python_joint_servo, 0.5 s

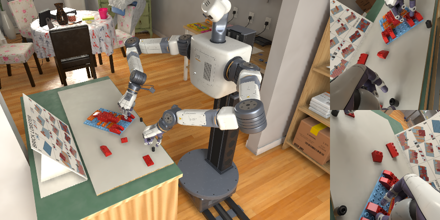R joints 76 55 -93 123 42 -62 46, 505 -170 51, 8 -17 -98, 86 51 -2, 7, tips 14 31 124, 16 60 125, 6 45 63, -10 43 56, -22 42 51. L joints 96 46 -115 113 68 -35 28, 508 99 54, 0 0 -100, -64 77 0, 16, tips 15 -25 125, 16 -69 125, 6 -43 74, -10 -40 66, -21 -39 60. Torso joints 664. Base. Camera 946 870 888, -45 -68 -58, -83 56 -1
right.servo_j([1.333, 0.958, -1.621, 2.146, 0.739, -1.088, 0.795])
right.gripper.move(0.007)
right.move_thumb(0.014, 0.031, 0.124)
right.move_index(0.016, 0.060, 0.125)
right.move_middle(0.006, 0.045, 0.063)
right.move_ring(-0.010, 0.043, 0.056)
right.move_little(-0.022, 0.042, 0.051)
left.servo_j([1.677, 0.803, -2.002, 1.980, 1.187, -0.618, 0.495])
left.gripper.move(0.016)
left.move_thumb(0.015, -0.025, 0.125)
left.move_index(0.016, -0.069, 0.125)
left.move_middle(0.006, -0.043, 0.074)
left.move_ring(-0.010, -0.040, 0.066)
left.move_little(-0.021, -0.039, 0.060)
torso.move(0.664)
base.move(0.000, 0.000, 0.000)

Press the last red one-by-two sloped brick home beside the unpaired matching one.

right.servo_j([1.305, 1.074, -1.590, 2.127, 0.918, -0.896, 0.704])
right.move_index(0.015, 0.062, 0.125)
right.move_middle(0.006, 0.044, 0.069)
right.move_ring(-0.010, 0.041, 0.063)
right.move_little(-0.022, 0.040, 0.057)
left.servo_j([1.676, 0.804, -2.002, 1.979, 1.188, -0.617, 0.493])
left.move_thumb(0.015, -0.024, 0.125)
left.move_index(0.015, -0.069, 0.125)
base.move(0.000, 0.000, -0.001)
